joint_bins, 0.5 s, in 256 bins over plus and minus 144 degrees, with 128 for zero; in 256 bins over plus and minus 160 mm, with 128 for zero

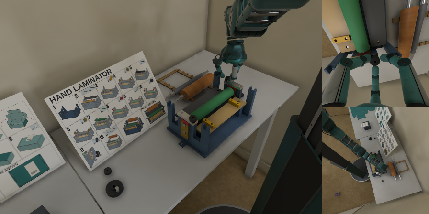R joints 100 47 33 -6 -111 -12, -10 -481 158, 1 -14 -99, 2 -99 14, 27, tips 0 -22 153, 20 11 152, -19 11 153. Torso joints 828. Base. Camera 253 296 695, 3 -75 -66, -100 2 -7

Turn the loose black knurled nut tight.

130 127 130 145 130 162 12 128 131 126 126 126 126 131 126 126 128 128 128 128
